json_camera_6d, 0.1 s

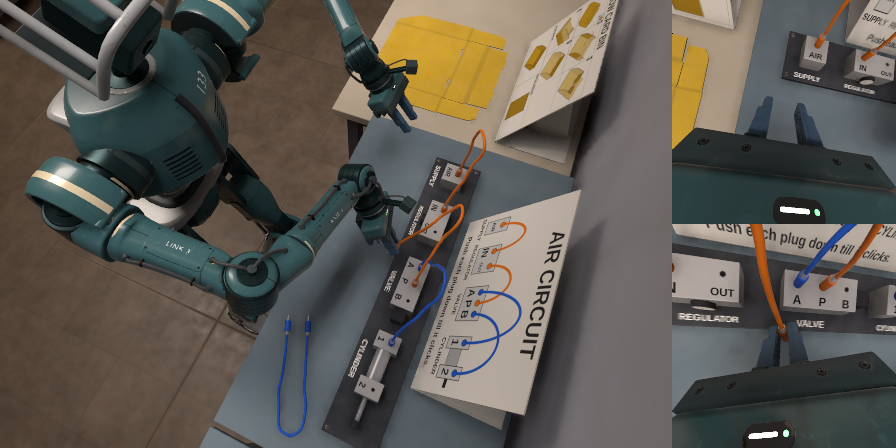R 131 50 988, 43 66 61, -18 73 -66, 13. L 179 -253 1075, 59 56 57, -42 83 -37, 32. Base. Camera 1836, -5 -44 -90
{"right": {"position": [0.131, 0.050, 0.988], "rotation": [0.884, -0.174, -0.434, -0.181, 0.729, -0.660], "gripper": 0.013}, "left": {"position": [0.179, -0.253, 1.075], "rotation": [0.684, 0.022, -0.729, -0.424, 0.825, -0.373], "gripper": 0.032}, "base": [0.000, 0.000, 0.000]}

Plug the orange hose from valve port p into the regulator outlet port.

{"right": {"position": [0.133, 0.017, 0.963], "rotation": [0.813, -0.232, -0.534, -0.169, 0.784, -0.597], "gripper": 0.000}, "left": {"position": [0.179, -0.253, 1.075], "rotation": [0.684, 0.022, -0.729, -0.424, 0.825, -0.373], "gripper": 0.032}, "base": [0.000, 0.000, 0.000]}
